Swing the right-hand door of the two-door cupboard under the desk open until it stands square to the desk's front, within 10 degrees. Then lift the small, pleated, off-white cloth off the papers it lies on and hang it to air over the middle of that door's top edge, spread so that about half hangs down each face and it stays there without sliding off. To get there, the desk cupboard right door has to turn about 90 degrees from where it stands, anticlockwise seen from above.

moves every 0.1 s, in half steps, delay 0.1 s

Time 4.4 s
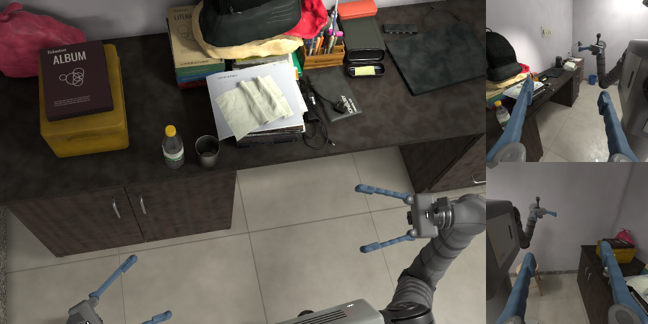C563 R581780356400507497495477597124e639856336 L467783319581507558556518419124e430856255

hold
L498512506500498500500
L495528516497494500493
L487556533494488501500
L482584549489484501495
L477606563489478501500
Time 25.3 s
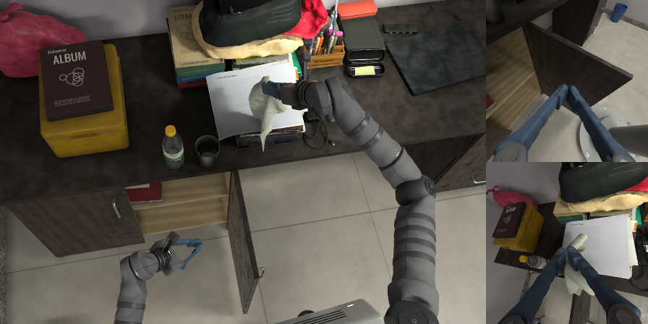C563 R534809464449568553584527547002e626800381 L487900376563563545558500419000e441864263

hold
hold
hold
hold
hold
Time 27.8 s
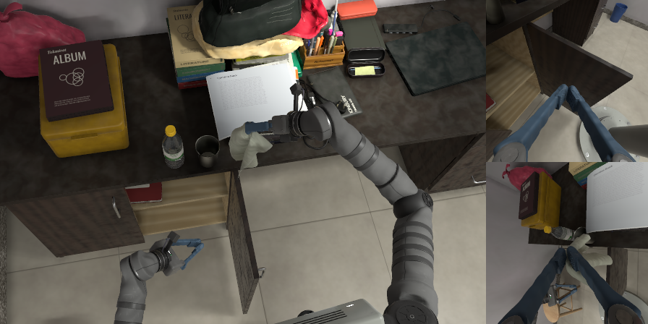C563 R520821434431567527572560534002e628813377 L487900376563563545558500419000e441864263

R444576386466496521500
R448584391468496521500
R456594400474496518500
R467604411479496514500
R482614428484498511500
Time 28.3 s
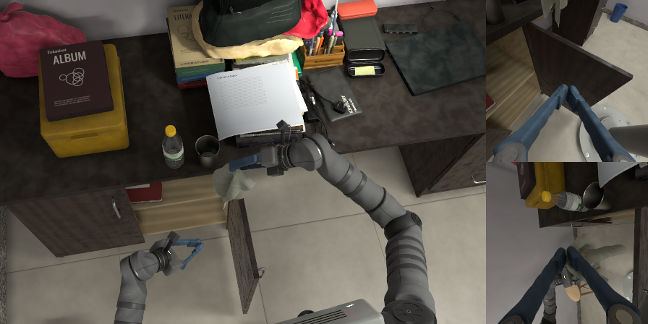C563 R509838412422561511562576521002e626831368 L487900376563563545558500419000e441864263

R497618442
R516620457
R532612469
R555590484
R575564498
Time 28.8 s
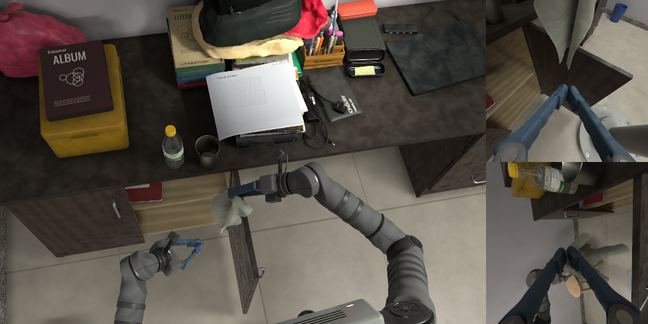C563 R511861402419559507559579518002e630845355 L487900376563563545558500419000e441864263

R589540509
R596528513
R596526516e564490466
R592532515e557492466
R573548514
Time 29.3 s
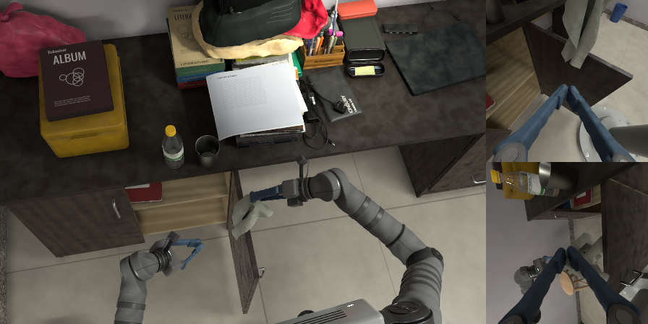C563 R529869404419559507559579518002e643846347 L487900376564563545558500419000e441864263

R548570510
R522586504
R504596501
R494600498
R490600497
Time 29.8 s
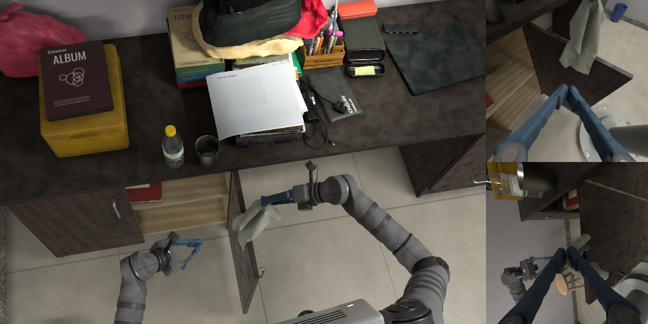C563 R536884405419559507559579518002e647848341 L487900376563563545558500419000e441864263

R491596498
R496592499
R503588500
R506582499
R500574500
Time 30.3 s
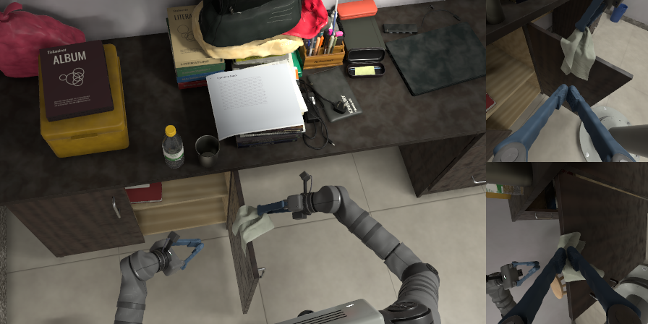C563 R535903405419559507559579518002e642853338 L488900376563563545558500419000e441864263

R491568498
R484558498
R481548495
R484532498
hold
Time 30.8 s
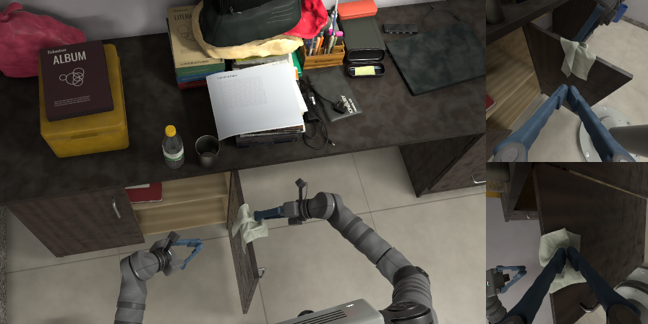C563 R533915405419559507559579518002e636857336 L487900376563563545558500419000e441864263

R496506499
hold
hold
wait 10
R500500500500500500530 L518500503
R500498500 L538498509500502500500
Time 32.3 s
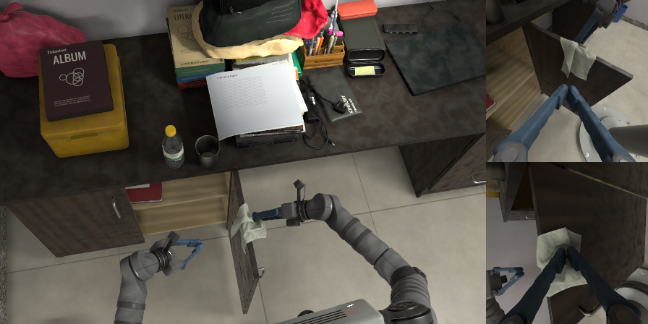C563 R532916405419559507559579518002e635858336 L488900376563563545558500419000e441864263

R507486501 L569496515501504498500
R513468503500500500526e517494498 L590494521502506497500e542520530
R517446508 L606492524504508495500e551524535
R510428513500500500490 L614492525504508495500e558524540
R483424522500500500479 L618490528504508495500e558522543
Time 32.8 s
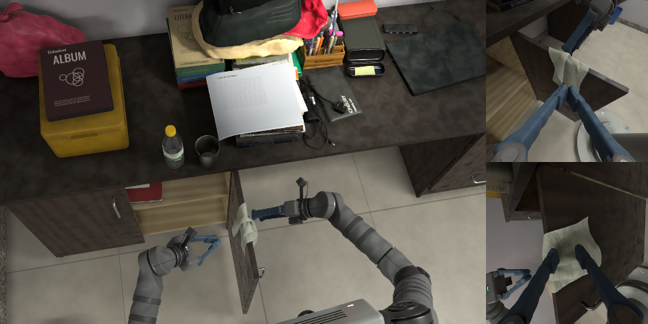C563 R534911405420559507559579518031e637857336 L503899380566561544555500417000e447867268

R452432526500500500477 L617492525504508495500e561520542
R431452527 L608500523504508495500
R429474523 L594510519
R445498516 L567520514502504497500
R462516506 L543526510
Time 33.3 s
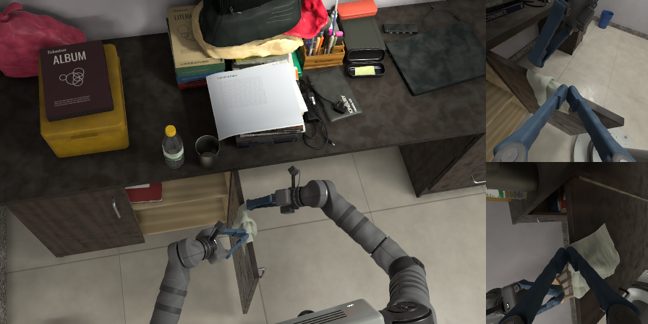C563 R524900410420559507559579517000e633854343 L524899384570558542551500414000e458870276

R479524501 L525530504
R486524499 L516528502
R491518498 L510520500
R494512501
R498506506
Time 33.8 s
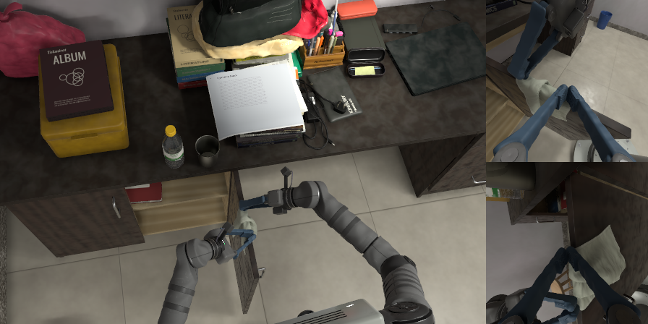C563 R520904410420559507559579517000e628856344 L529904385571557542550500414000e463871277

R497504513 L501504496
R496504525 L501504493
R494504534500500500500 L501504488
R493504538 L503504487
R493504538 L503504487
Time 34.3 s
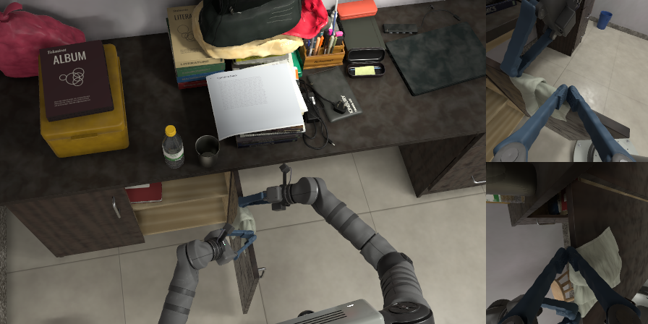C563 R519904414419559507559579517000e626855346 L529904384571557542551500414000e463872276

R496504532 L501504488
R497504523
hold
hold
hold
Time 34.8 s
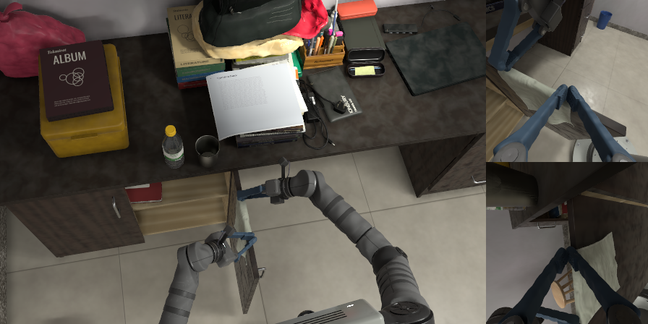C563 R518904419419559507559579517000e622853349 L530904383571557542551501414000e463872275

L500504497
hold
hold
hold
hold
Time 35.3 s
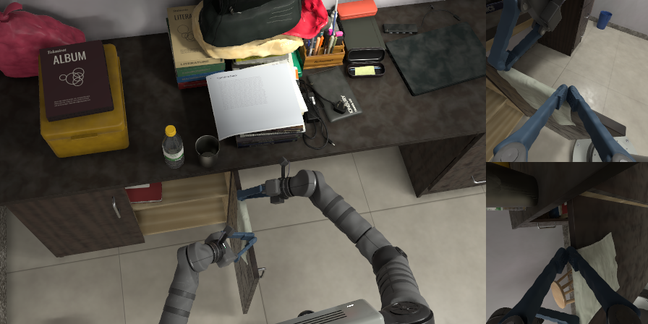C563 R518904419419559507559579517000e622853350 L530904383571557542551501414000e463872275

R506490502 L492490497e500500497
R516474502500500500513 L484474495499500502515
R536454505 L461458492499498502500
R558442507500500500540 L437454489499498502540
R584448506500500500540 L410470486498496503540
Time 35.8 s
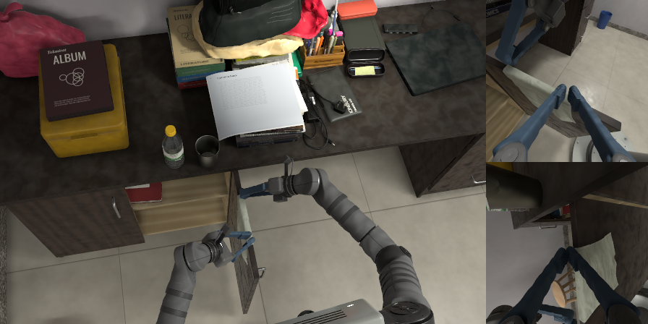C563 R522900420419559507559579517000e624852350 L526900382570558542551500414015e461871274

R604460507500500500540 L392488482498494503540e440482469
R618472505500498500540 L378504481496492505530e441480462
R622476503500498500540 L375510482496492505540e444478462
R618478505500498500540 L378512481496492505500e444476464
R610480505499500502532 L385514482496492505522e450476466
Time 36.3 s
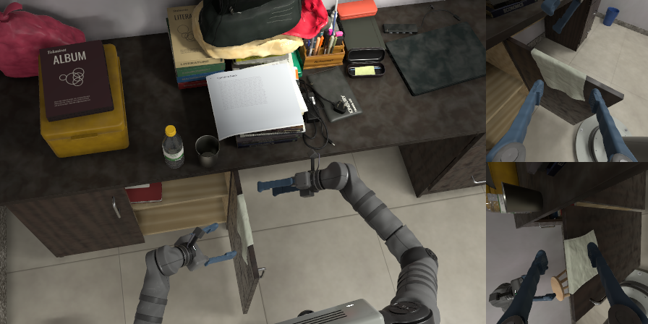C563 R543892421420559507559579518088e640847347 L504898378566560544555500416100e449868268

R590484504 L404512487496494505500e460480474
R569488503 L427510489498494503500
R542492502 L456504494
hold
L493500499
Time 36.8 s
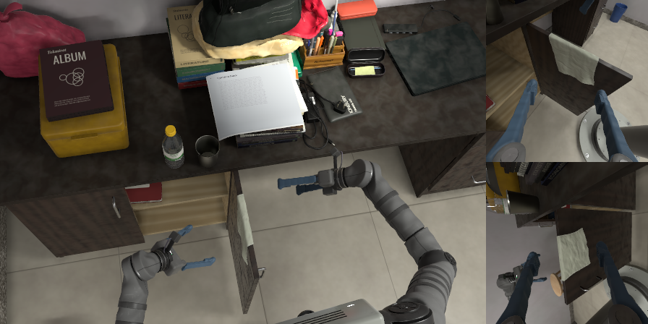C563 R558889422419558507559579517111e650843344 L488900376563563545558500419112e442864263

hold
hold
hold
hold
hold
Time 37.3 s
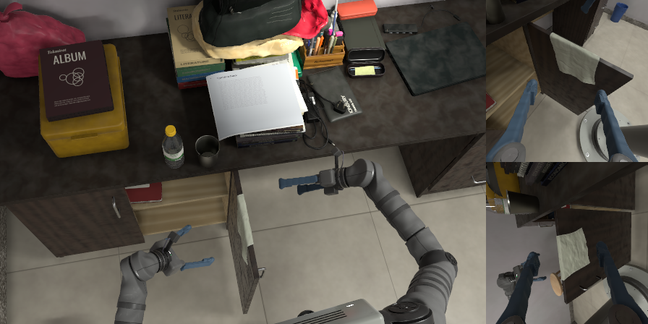C563 R559889422419558507559579517111e651843344 L487900376563563546559500419112e441864263

hold
hold
hold
hold
hold
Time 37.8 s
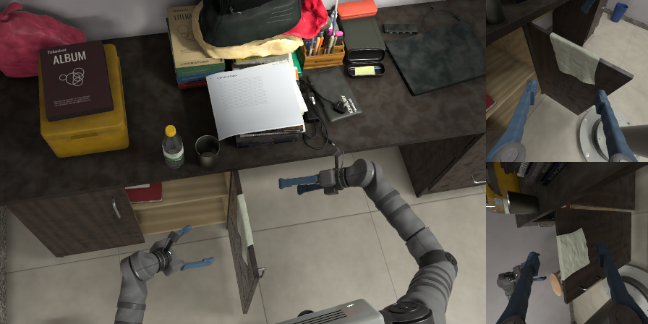C563 R559889422419559507559579517111e651843344 L488900376563563546559500419112e441864263

done
